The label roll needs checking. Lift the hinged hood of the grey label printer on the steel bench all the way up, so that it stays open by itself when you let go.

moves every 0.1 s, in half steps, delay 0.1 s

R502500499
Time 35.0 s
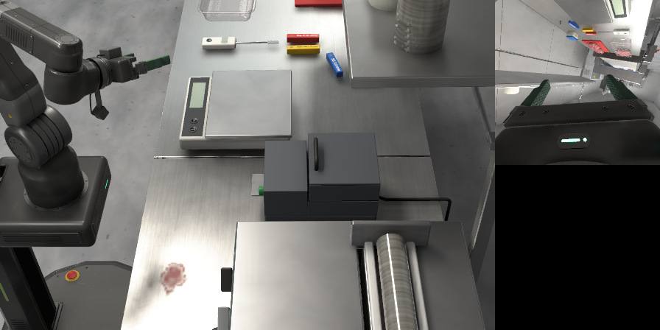C544 R435738584564529571423532556110e330683596

R514504492495502497500
R535512476488504493500
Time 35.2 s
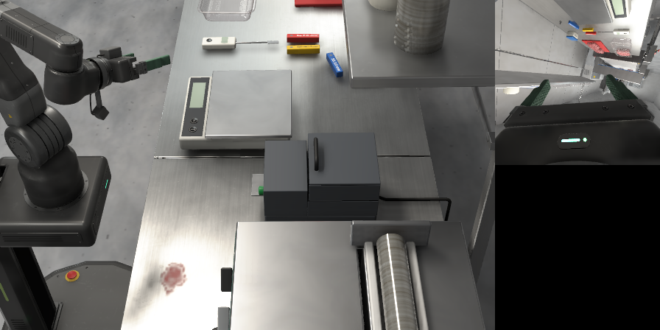C544 R436738583565530570424534556110e331682595

R559522460483506490500
R579530450478506488460
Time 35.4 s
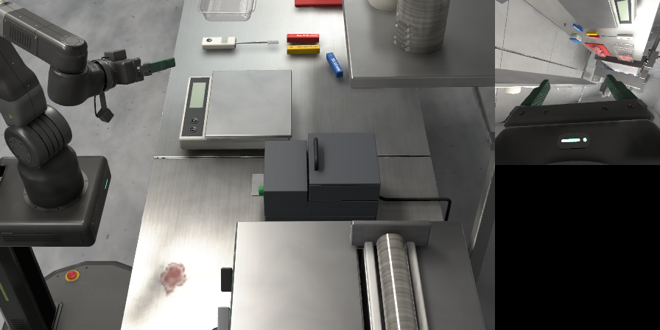C544 R442740579567531567426540555110e335680591

R587534446473508487460
R588534446471508487460
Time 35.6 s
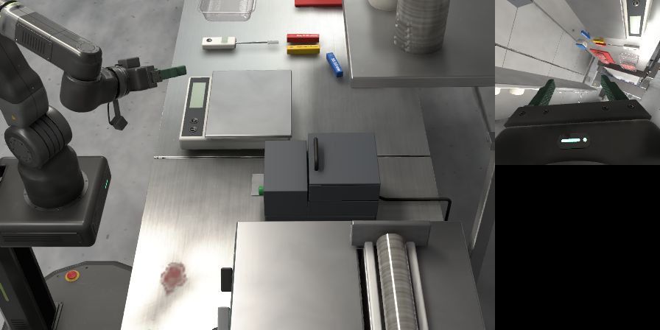C544 R451744574570534562430549552070e343678585

R588536450472508489460
R590538451473508491478
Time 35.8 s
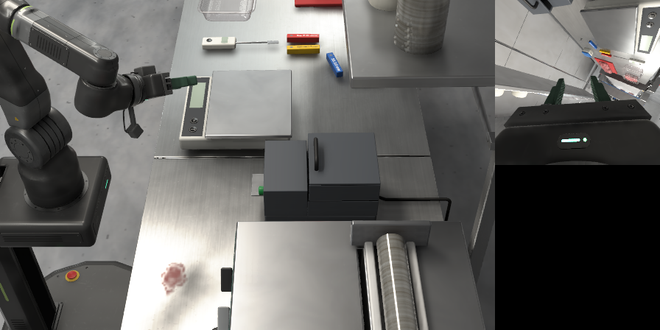C544 R461748568573537557433557548030e351676580

R590538451473506491500
R589538454473506491500
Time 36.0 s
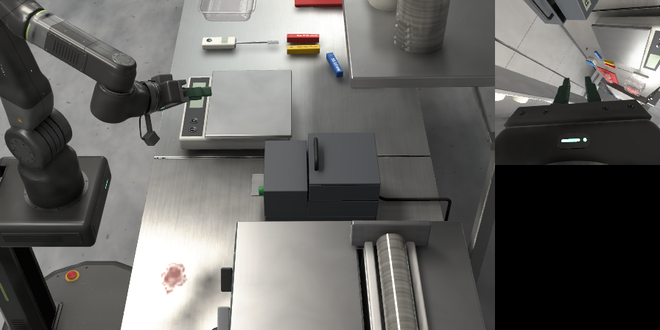C544 R470752563575540552436563544028e360675574

R589538456471506492500
R588538458471506492500
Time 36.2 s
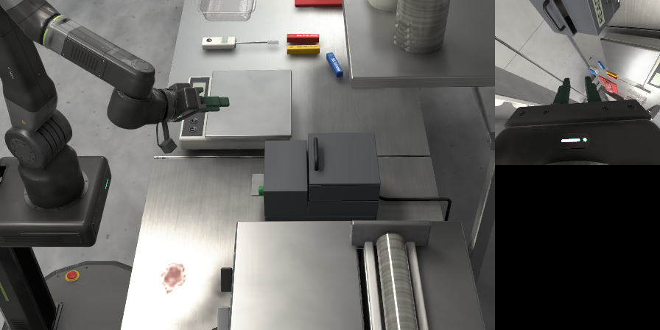C544 R480756558578543546439570538028e368675570

R588542460469506494500
R589544462467504495500
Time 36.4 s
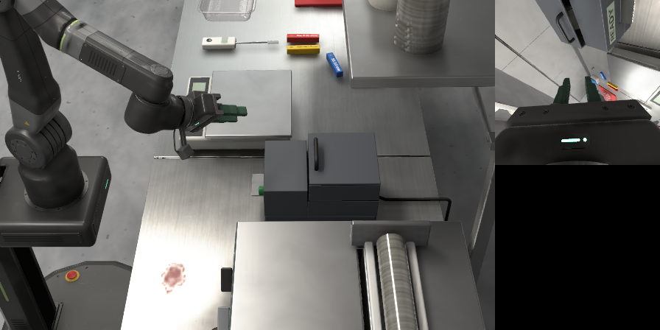C544 R490761554579546540441575531028e377676566

R590544466465504495500
R589546470462504498500
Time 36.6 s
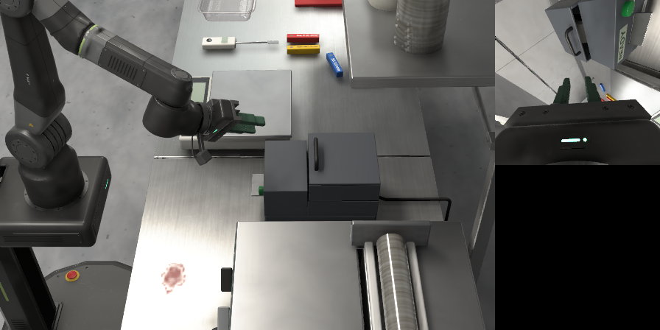C544 R499766550580549533443579522028e386678564

R579542479462504498500
R561534489465504500500
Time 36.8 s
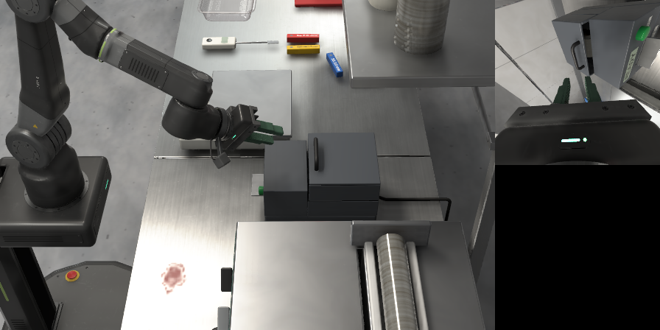C544 R509771548581553525443581511028e393680563

R536520496475502501500
R515506500
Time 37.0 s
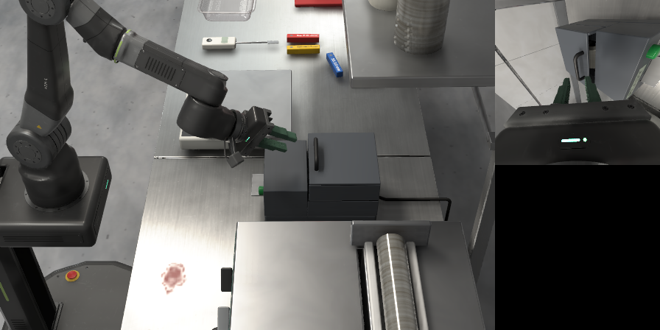C544 R513774547581556519442582503028e397682563

R500500500496502499500
hold
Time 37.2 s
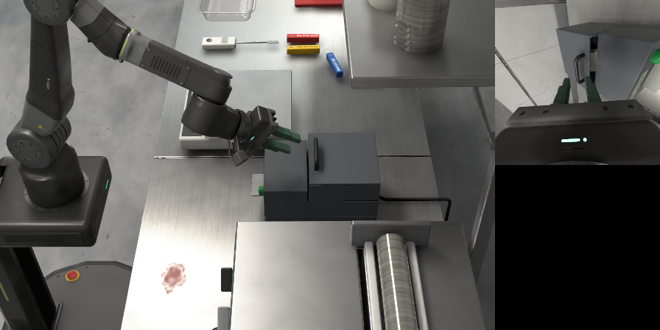C544 R514774547581556518443582502028e398682564

hold
R498498501
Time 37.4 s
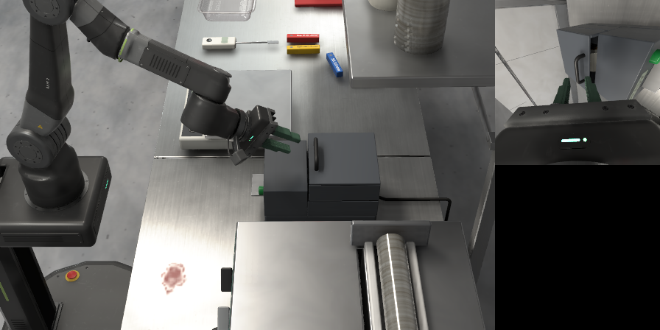C544 R514774547581556517443582502028e398682564

hold
hold
R496498501
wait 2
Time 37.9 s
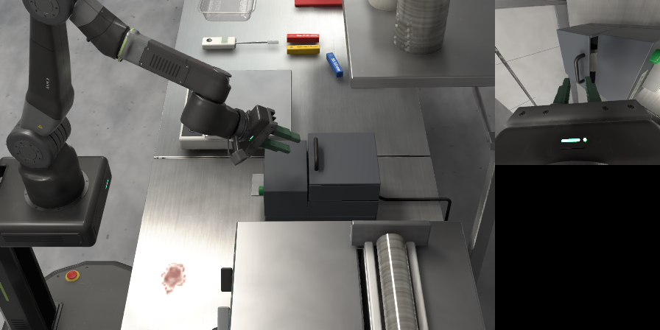C544 R513774547581556517443582502028e397682564

R502502501
R530514510502500499500
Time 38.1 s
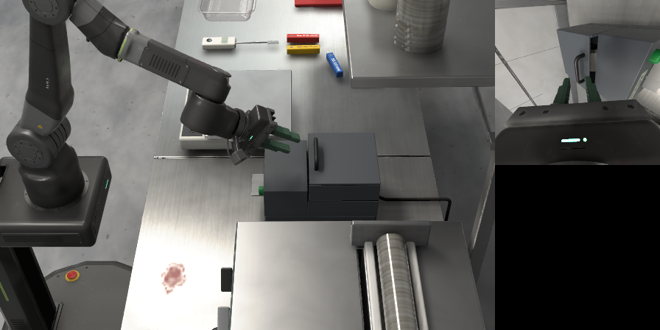C544 R514774547581556517443582502028e398682564

R555528520
R560536520
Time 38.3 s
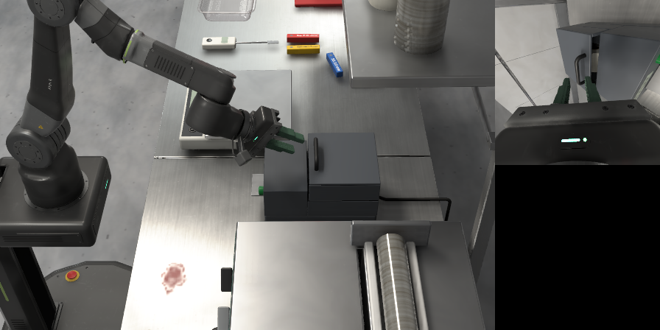C544 R520777549581556518443582503028e404684563

R548532515
R531524508
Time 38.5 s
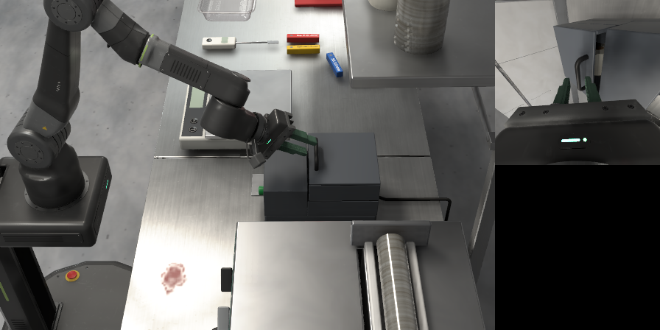C544 R525781551581556518443582503028e410687563

R520516505
R509506504
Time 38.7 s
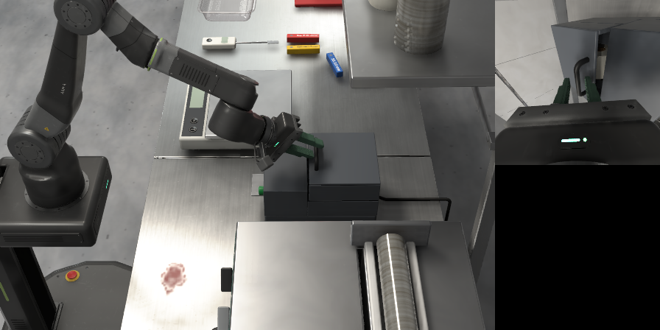C544 R528783551581556518443582503028e412688563

hold
hold
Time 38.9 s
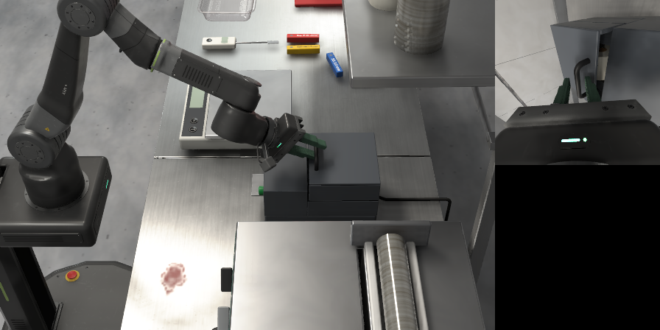C544 R528783551581556518443582503028e413688563

R498500501500500500479
hold
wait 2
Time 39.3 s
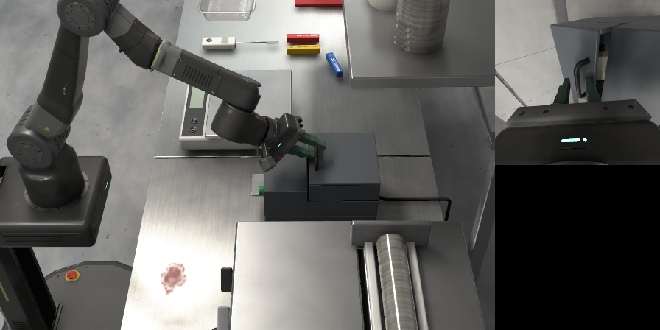C544 R528783551581556518443582503027e413689563

hold
hold
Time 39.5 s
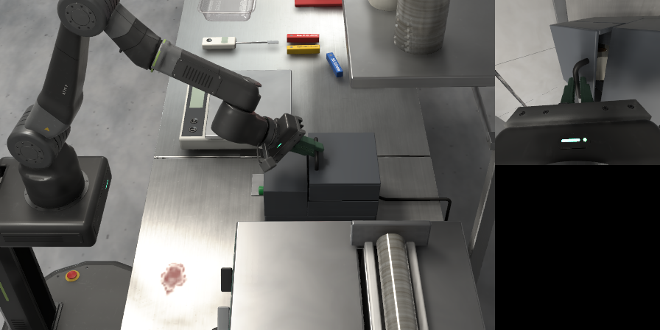C544 R528784551581556518443582503010e413689563

R502492501
R508482500499500502500
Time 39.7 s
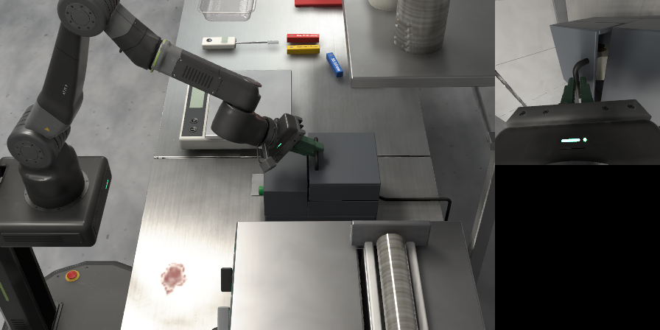C544 R529783551581556518443582503010e413689563

R519468501499500504500
R531456499499500504500
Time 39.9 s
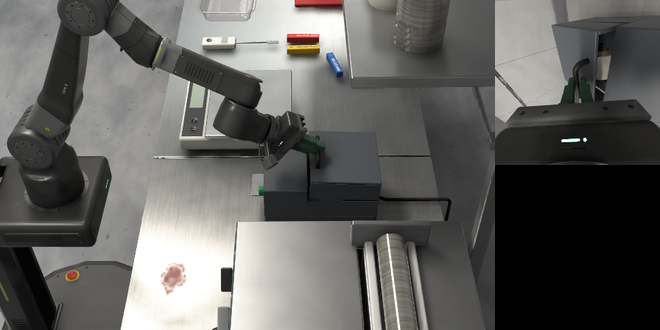C544 R531780551580558517441581503010e413688564

R541450499500498506500
R551450498500498506500
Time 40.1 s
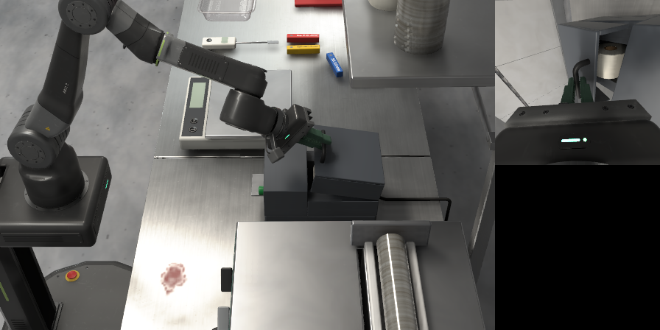C544 R535775551578560518439579503010e414689565

R560452498500498506500
R564458498500500506500
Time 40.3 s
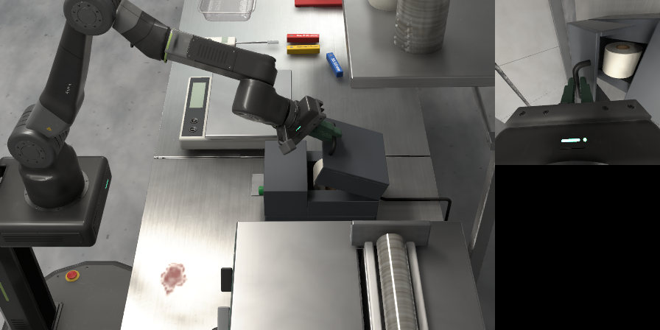C544 R541770551577562518437577503010e417691565

R562468497500500506500
R554476499499498504500
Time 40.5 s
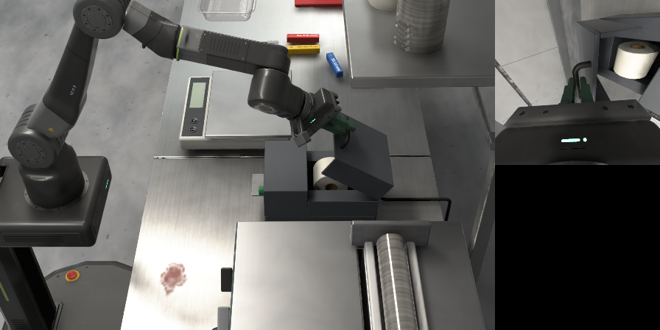C544 R548767551575564518434575504010e422693565

R537484500499498502508
R515492500
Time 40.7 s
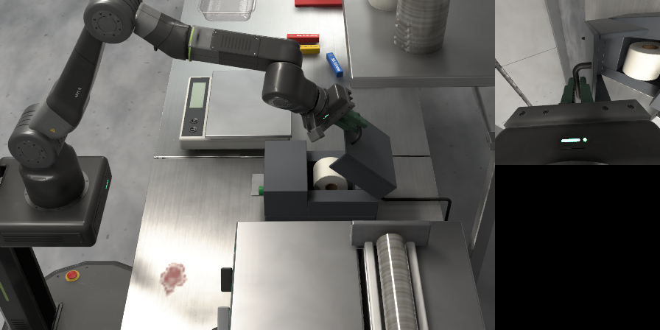C544 R553765550573566518433574503010e425696565

hold
hold
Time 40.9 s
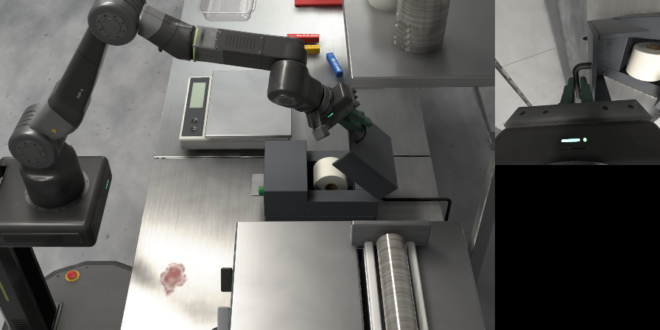C544 R553765550574565518433574503018e425696565

R498498501
R498498501500500500500
hold
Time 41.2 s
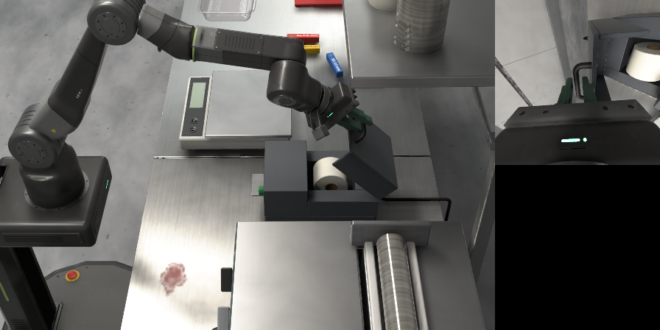C544 R553765550574565518433574503018e425696565

hold
R482480501499500498500
R465466500499498496500
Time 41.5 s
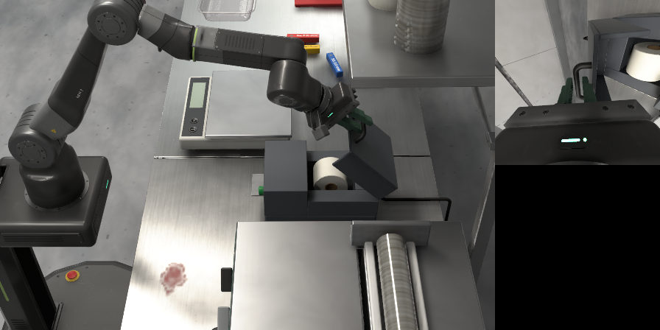C544 R553765550574565518433574503018e424695565

R448474500500498494500
R442500502500500492500
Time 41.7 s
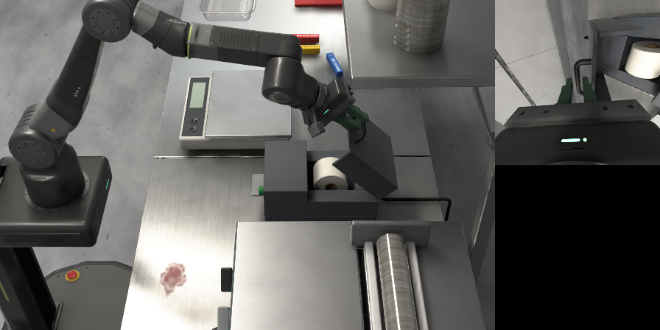C544 R549761550575564518435576502018e419691566

R445526503499500490500
R455542504499500490500
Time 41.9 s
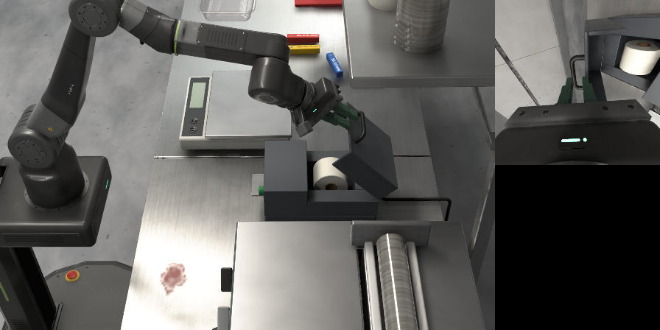C544 R543762550577561518438578502018e414689566

R480548502500500492500
R504546499500500492500
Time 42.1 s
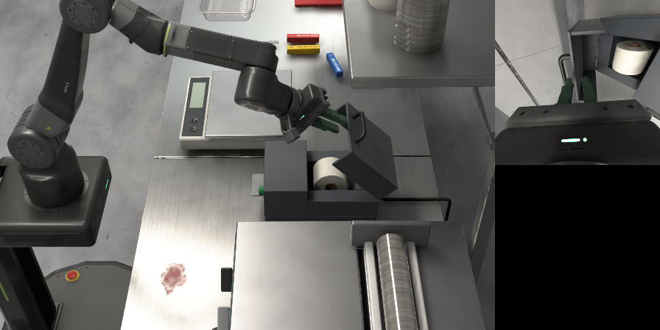C544 R539767551579558518441580502018e413689565

R523532500
R535512500
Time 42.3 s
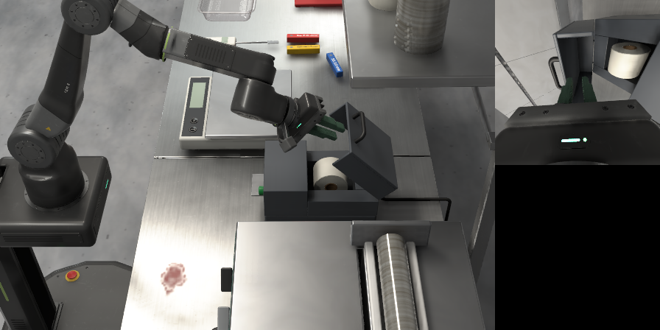C544 R540772550581556518443582502018e417690564

R548494499501500496500
R556484499500500494500
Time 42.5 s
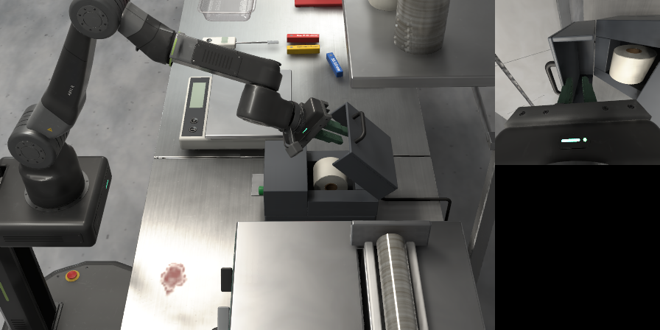C544 R545773551581556518443582502018e420693564

R560484498500500494500
R560488499500500494500
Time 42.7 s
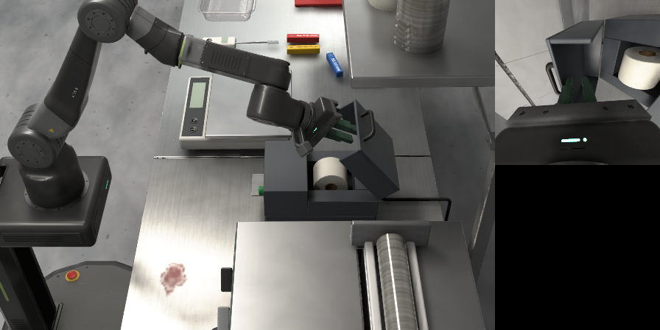C544 R551771550582554518445583502017e425696564

R560494499498500492500
R562500499498500492500
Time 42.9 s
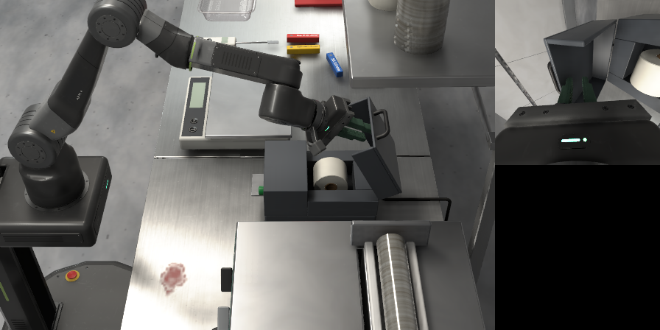C544 R558770550583552518447585502017e429699564

R560506499500500492500
R558512498500500494500
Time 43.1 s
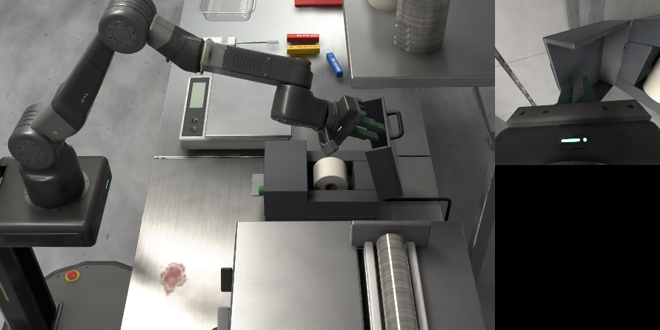C544 R565771550585550518449586502017e434703563

R548514499500500494500
R537514500
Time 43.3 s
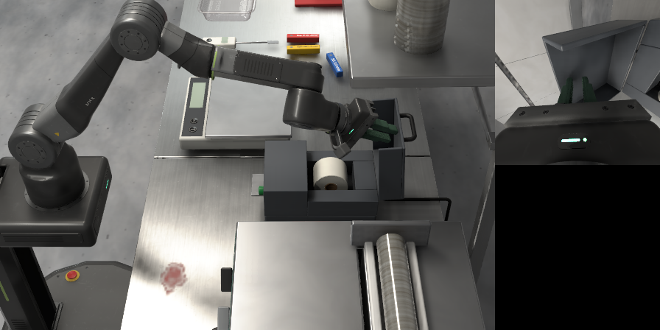C544 R571773550586548518451587502018e438708563

R525510499499500496500
R518508499
